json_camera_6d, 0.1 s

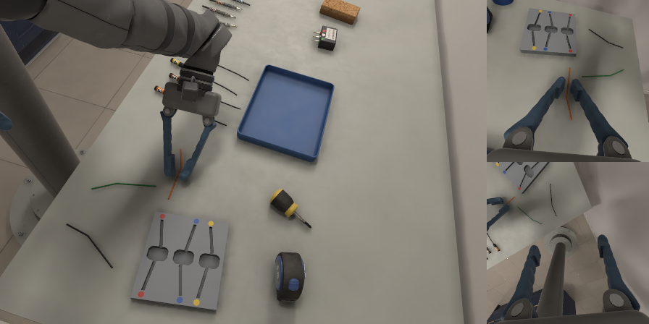R -346 -9 371, -10 54 83, -59 64 -49, 124. L -127 17 633, -23 95 20, -97 -24 4, 13. Camera 569, 10 -54 -83
{"right": {"position": [-0.346, -0.009, 0.371], "rotation": [0.798, 0.545, -0.257, -0.593, 0.639, -0.489], "gripper": 0.124}, "left": {"position": [-0.127, 0.017, 0.633], "rotation": [-0.089, 0.179, -0.980, -0.969, -0.243, 0.044], "gripper": 0.013}}

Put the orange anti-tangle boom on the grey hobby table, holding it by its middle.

{"right": {"position": [-0.346, -0.009, 0.371], "rotation": [0.798, 0.545, -0.257, -0.593, 0.639, -0.489], "gripper": 0.124}, "left": {"position": [-0.125, 0.007, 0.624], "rotation": [-0.089, 0.179, -0.980, -0.969, -0.242, 0.044], "gripper": 0.053}}
